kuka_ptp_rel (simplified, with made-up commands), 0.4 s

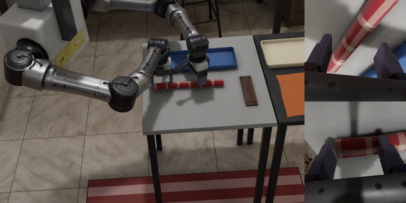R joints 71 -10 -95 83 70 -89 -18, 390 181 39, 3 -4 -100, 92 39 2, 70. L joints 61 42 -71 96 70 -91 -85, 537 232 52, 0 -1 -100, -71 71 -1, 70. Torso joints 284. Base. Camera 1025 -1150 1359, -33 63 -70, 92 39 -8

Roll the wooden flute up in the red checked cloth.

L: PTP_REL {A1 0.68, A2 0.41, A3 -2.06, A4 2.63, A5 -0.08, A6 0.05, A7 -15.40}
